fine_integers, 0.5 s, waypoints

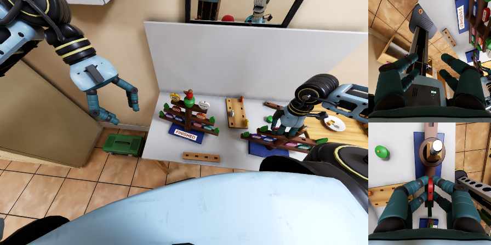R 244 -460 196, -12 -14 -98, -89 45 4, 1, tips 19 -7 130, 19 10 131, -19 9 130, -19 -9 130. L 343 97 390, -37 -20 -91, 48 -88 0, 43, tips 19 29 131, 19 -30 131, -19 -30 131, -19 29 131. Base. Head -14 60. Camera 117 -17 662, 48 -12 -87, -24 -97 0
24397,-45999,19561,15652,-25193,871,104,1869,-693,13029,1857,1030,13084,-1857,885,13034,-1857,-858,13007,34280,9664,38996,28725,7411,-6402,4274,1859,2932,13097,1857,-2962,13117,-1857,-2967,13097,-1857,2908,13069,0,0,0,-2430,10487

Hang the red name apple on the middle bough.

24397,-45999,19161,15727,-25177,893,0,1869,1349,11832,1857,-2429,10626,-1857,-2349,10837,-1857,2188,10959,34228,9723,38966,28657,7471,-6408,4287,1859,2928,13094,1857,-2966,13111,-1857,-2916,13136,-1857,2883,13071,-4,3,1,-2432,10480
